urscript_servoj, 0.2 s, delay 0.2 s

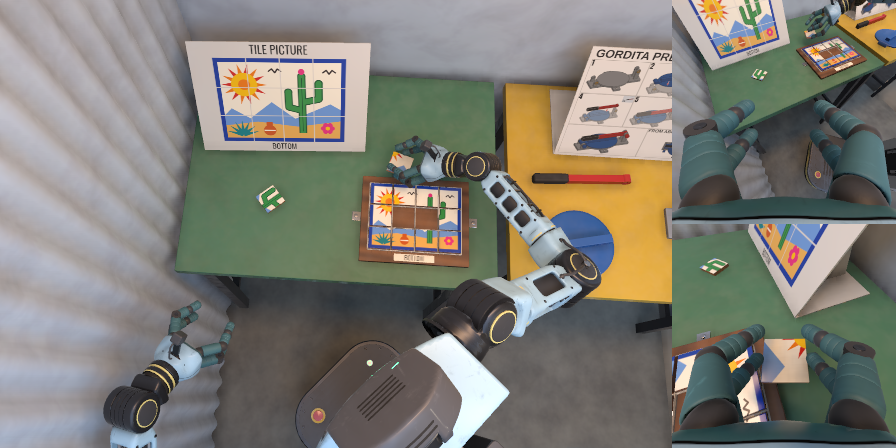R joints -40 49 32 100 105 -42 28, 435 -468 76, 76 33 -56, 41 -91 0, 37, tips 19 -27 131, 19 26 130, -19 34 131, -19 -32 131. L joints 19 58 -14 129 98 -66 59, 414 114 265, 21 -79 -57, -97 -26 0, 61, tips 19 39 131, 19 -38 131, -19 -39 131, -19 39 131. Torso joints 768. Base. Camera 155 32 1368, 20 -20 -96, -70 -72 0
servoj([-0.6979, 0.8591, 0.5539, 1.7380, 1.8255, -0.7283, 0.4959]) # right
rq_move(171) # right
set_thumb([0.019, -0.027, 0.131]) # right
set_index([0.019, 0.026, 0.130]) # right
set_middle([-0.019, 0.034, 0.131]) # right
set_ring([-0.019, -0.032, 0.131]) # right
servoj([0.3402, 1.0164, -0.2421, 2.2540, 1.7090, -1.1575, 1.0333]) # left
rq_move(116) # left
set_thumb([0.019, 0.039, 0.131]) # left
set_index([0.019, -0.038, 0.131]) # left
set_middle([-0.019, -0.039, 0.131]) # left
set_ring([-0.019, 0.039, 0.131]) # left
set_torso([0.768])
set_base([0.000, 0.000, 0.0000])

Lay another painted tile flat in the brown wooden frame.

servoj([-0.9042, 0.6878, 0.6528, 1.9242, 1.9125, -0.9373, 0.2087]) # right
set_index([0.019, 0.026, 0.131]) # right
set_middle([-0.019, 0.027, 0.131]) # right
set_ring([-0.019, -0.025, 0.130]) # right
servoj([0.3418, 1.0156, -0.2439, 2.2525, 1.7071, -1.1576, 1.0340]) # left
rq_move(115) # left
set_thumb([0.019, 0.039, 0.132]) # left
set_middle([-0.019, -0.040, 0.131]) # left
set_base([0.000, 0.000, -0.0006])
